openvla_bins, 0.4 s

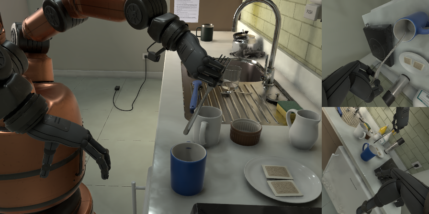R -147 107 485, -1 91 42, 99 -6 16, 81, tips 13 -10 103, 18 89 104, 3 90 105, -11 90 102. L 127 -59 582, 86 38 34, -3 -62 78, 0, tips 15 -31 89, 16 -45 91, 6 -38 53, -9 -36 47. Camera 446, 1 -91 -42

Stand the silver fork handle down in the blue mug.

128 128 128 128 128 128 255 128 128 128 128 128 128 128 128 128 128 128 128 123 139 108 132 158 124 0 128 128 128 128 128 128 128 128 128 128 128 128
